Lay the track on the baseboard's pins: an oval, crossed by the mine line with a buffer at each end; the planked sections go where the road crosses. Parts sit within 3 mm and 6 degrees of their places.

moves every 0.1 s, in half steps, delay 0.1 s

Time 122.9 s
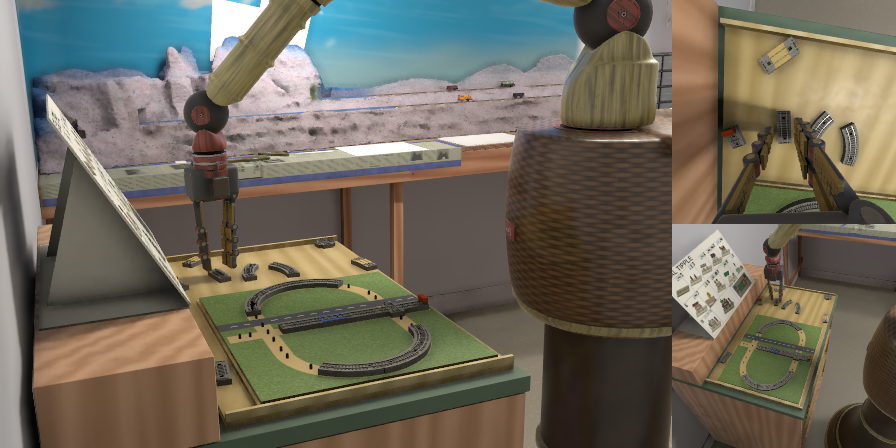C514 R441606593501600500585499553033e519465588

R505500497
R502496498500500502500
hold
hold
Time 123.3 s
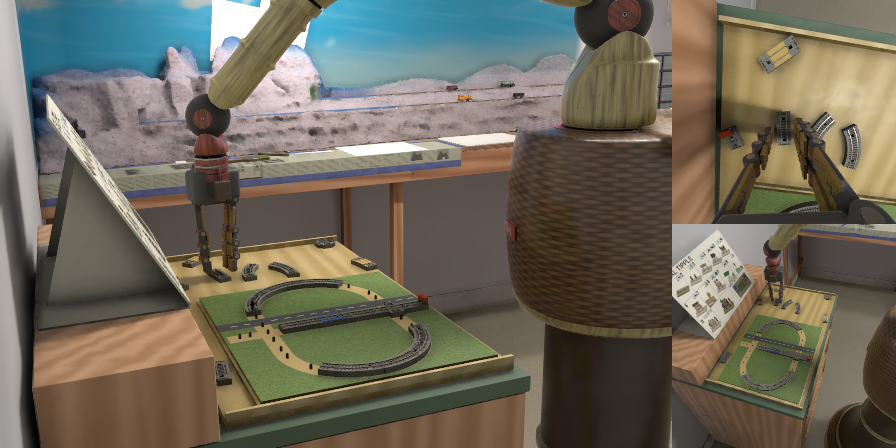C514 R441606592500600500585500553033e519465588

hold
hold
R504496499
R505496497
hold
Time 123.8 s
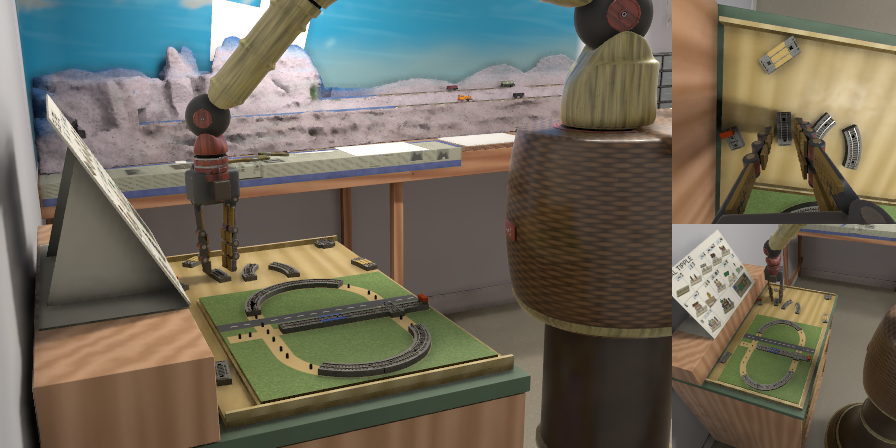C514 R441606592500600500585500553033e520465588

hold
hold
R502500500
R502504500
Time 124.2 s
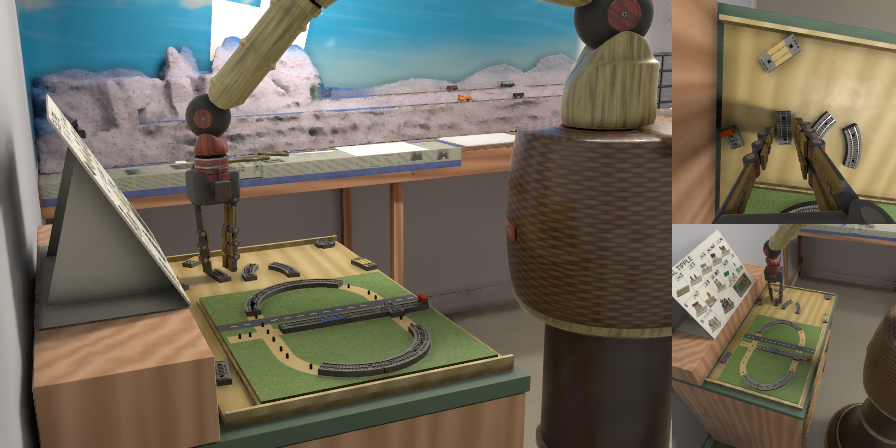C514 R441606592500600500585500553033e519465588

R502508500
R502508500
R504508501500500500482
R504504501
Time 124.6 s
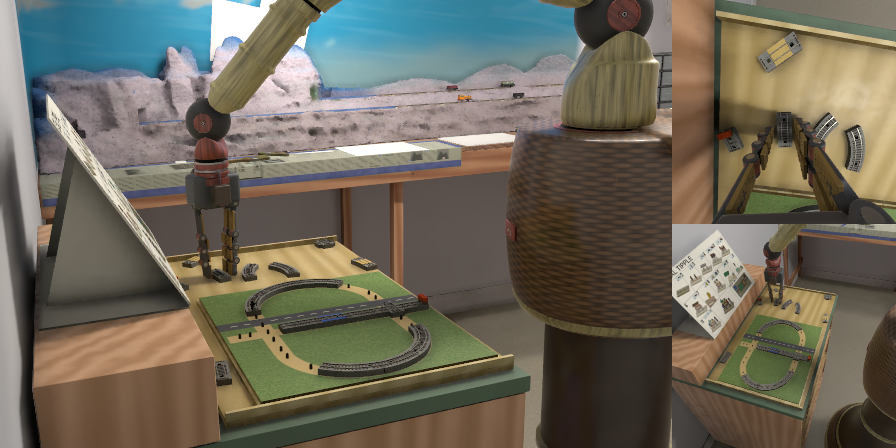C514 R441609592500600500585500553033e519467588

R504502501
hold
R502498500
hold
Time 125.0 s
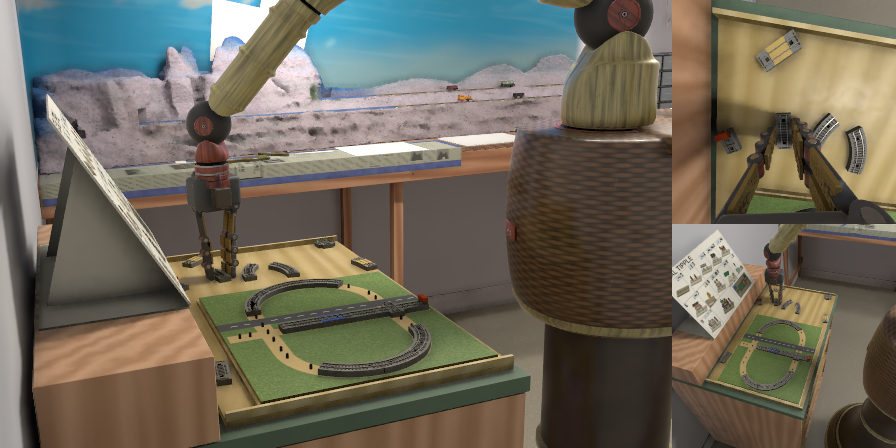C514 R442610592500600500585500553023e519467588

hold
R502486500
R504472499
R517454487
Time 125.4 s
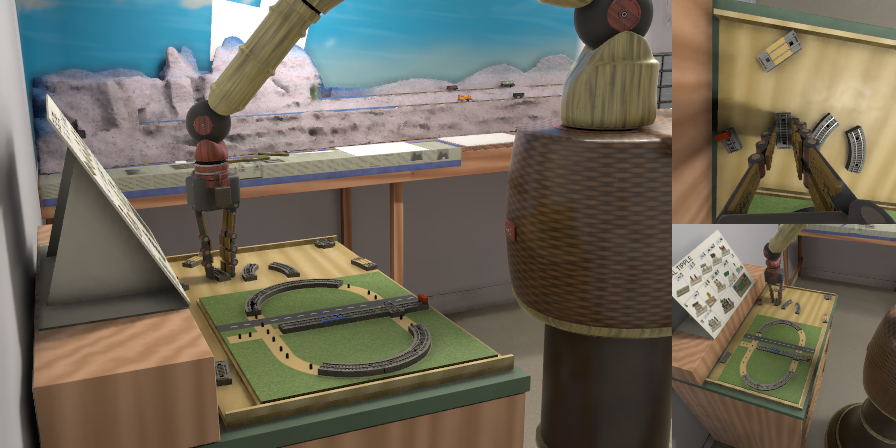C514 R441608592500600500585500553023e519467588

R537446473500502500500
R557452453500504500500
R577468437500506498500
R588486427500506498500
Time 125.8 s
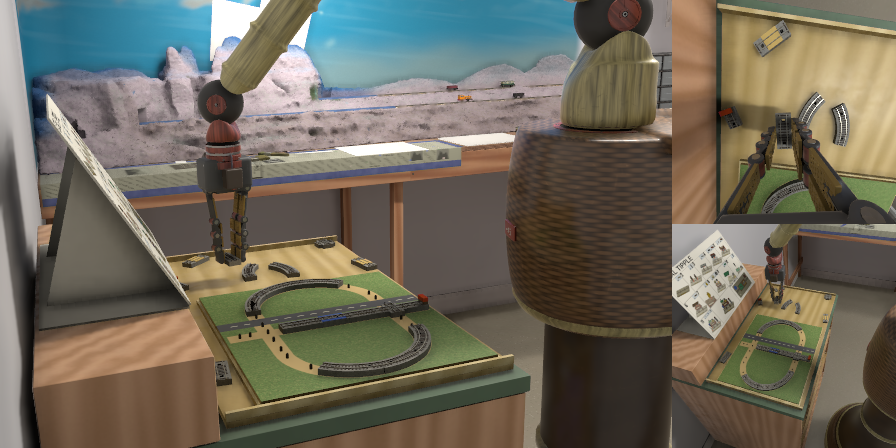C514 R452599583500600500586500551023e526452583

R588494427500506498500
R587500429498506498500
R589498430498506500500
R589496430498506500500
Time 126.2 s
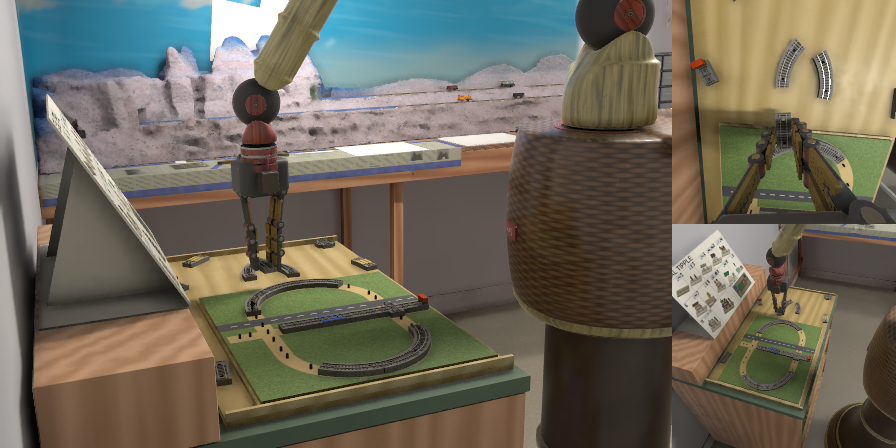C514 R470599568500600500588500547023e533444574

R589496430
R587498429498504498500
R587498429498506498500
R587498429500506498500
